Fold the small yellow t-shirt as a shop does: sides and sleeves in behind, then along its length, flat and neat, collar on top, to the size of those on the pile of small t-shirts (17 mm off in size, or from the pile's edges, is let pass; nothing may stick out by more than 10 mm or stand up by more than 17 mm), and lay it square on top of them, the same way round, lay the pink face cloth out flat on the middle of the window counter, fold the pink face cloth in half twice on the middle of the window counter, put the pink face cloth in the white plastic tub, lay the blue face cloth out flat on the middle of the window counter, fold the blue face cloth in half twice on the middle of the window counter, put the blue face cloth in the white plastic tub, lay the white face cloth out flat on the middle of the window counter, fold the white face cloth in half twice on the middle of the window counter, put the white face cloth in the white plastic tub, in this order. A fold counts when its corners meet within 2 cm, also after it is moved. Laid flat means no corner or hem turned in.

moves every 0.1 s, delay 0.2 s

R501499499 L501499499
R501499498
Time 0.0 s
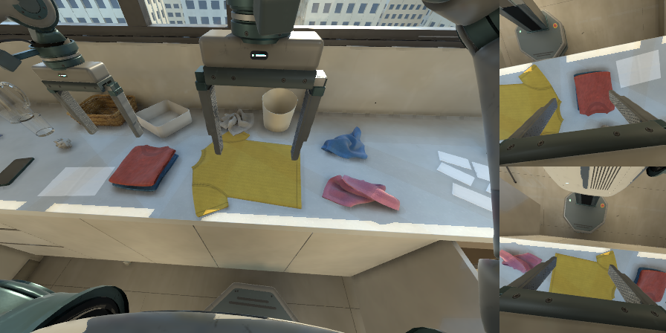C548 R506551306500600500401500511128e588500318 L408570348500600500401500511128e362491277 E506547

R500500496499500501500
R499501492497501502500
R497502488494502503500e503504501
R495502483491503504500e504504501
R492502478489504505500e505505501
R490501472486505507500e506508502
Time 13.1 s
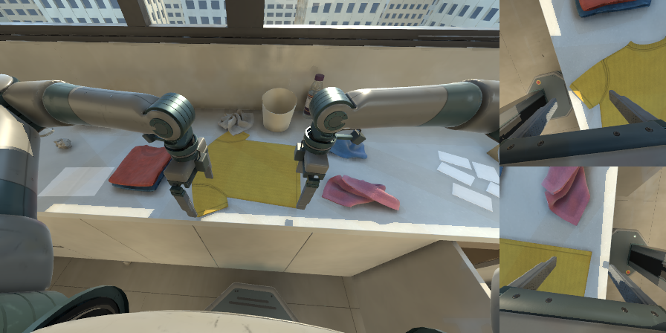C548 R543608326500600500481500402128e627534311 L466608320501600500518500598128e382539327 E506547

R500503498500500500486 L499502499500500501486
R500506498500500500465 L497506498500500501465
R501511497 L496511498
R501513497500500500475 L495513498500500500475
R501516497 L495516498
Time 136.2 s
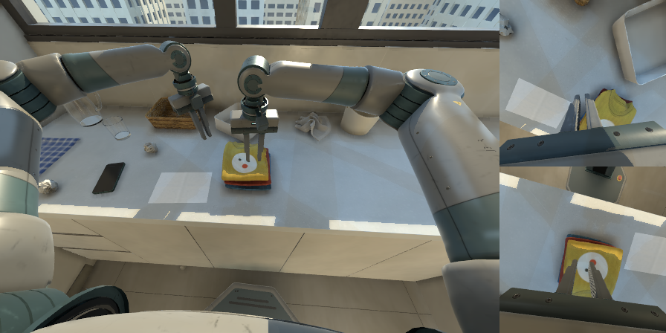C548 R507601353501600504400501497028e589538330 L461599380514599498574491566012e386534328 E506547

R507503515 L492498488495478496500
R505503514 L495499488494479495500
R504503513 L497499487494480495500e487503490
R503503512 L498500487494481495500e488501490
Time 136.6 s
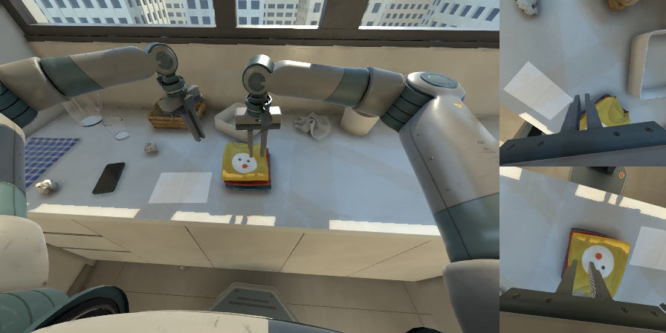C548 R510602358501600504400501497028e590539330 L456598377519598497554492584012e379534324 E506547

R502503511e496501501 L498500487495481495500
R502504510e496501501 L498500488495482495500
R502503510 L499500488495484495500
R502504509 L499500489495485495500
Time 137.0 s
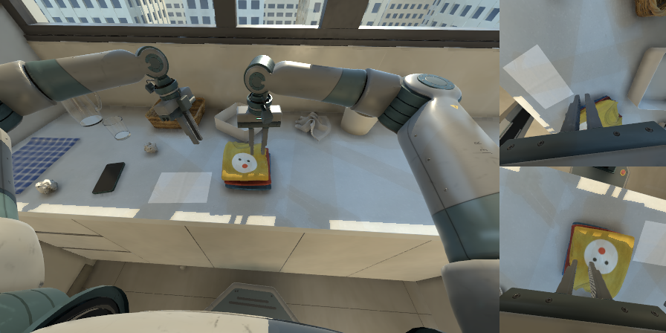C548 R511604363501600503400501497028e590540330 L455599373526597496533495594012e374535320 E506547

R502504508 L500501489496487496500
R502504507 L499501490496488497500
R502503506 L500501491497489497500
L500500493
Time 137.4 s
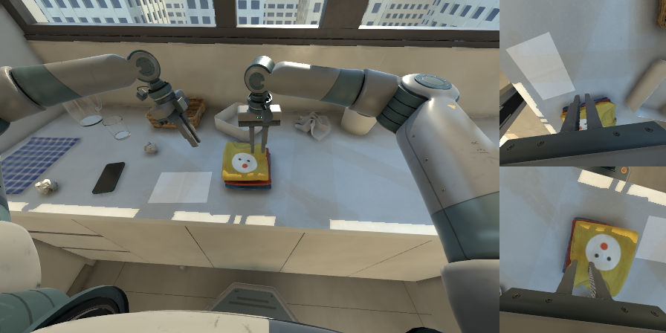C548 R511605366501600504400501497028e589540330 L454599369531595496516499599012e370536316 E506547

R501500501 L500499496499496499500
L501499498
hold
hold
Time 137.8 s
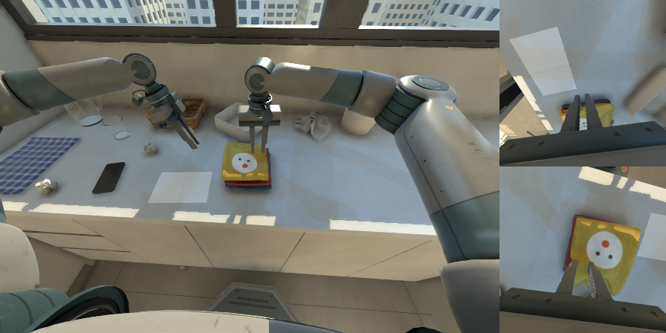C548 R511606368501600504400501497028e589541330 L454599368534594496507501600012e367537314 E506547

hold
R501503499
R501507499
R501513499
R501515499
R501517498
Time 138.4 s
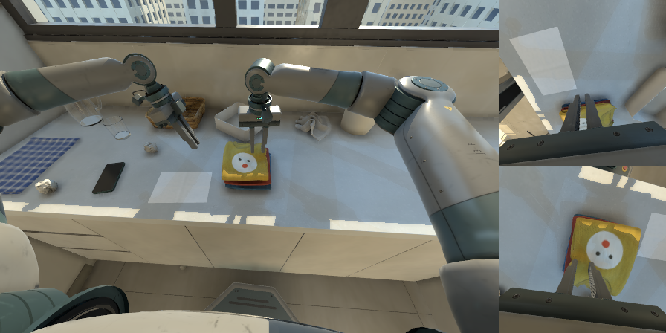C548 R511607368501600504400501497028e589542330 L454599368534594496507501600012e367537314 E506547

R501517498
R501516499
R501513499
R501509499
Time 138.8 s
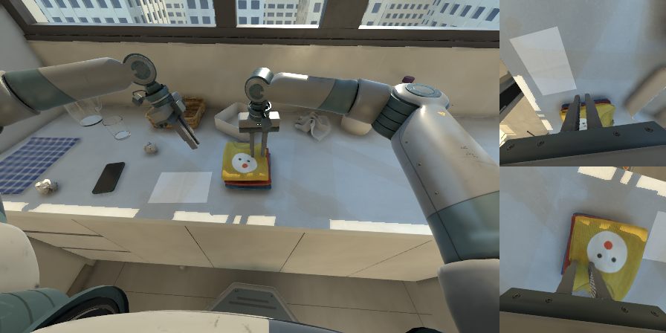C548 R511612368501600504400501497028e589545330 L454599368534594496507501600012e367537314 E506547

hold
hold
R501495499
R501486499
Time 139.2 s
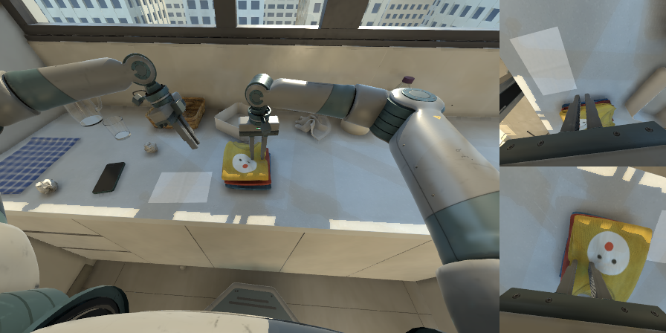C548 R511615368501600504400501497027e589547331 L454599368534594496507501600012e368537314 E506547

R501478499
R500473499
R498476498e496485500
R494483498
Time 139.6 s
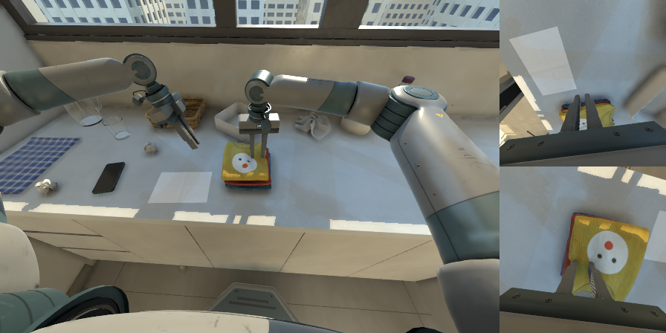C548 R511612368501600504400501497028e589545330 L454600368534594496507501600012e368537314 E506547

R483491497
R472496497
R462498497 L501499499
R460499498
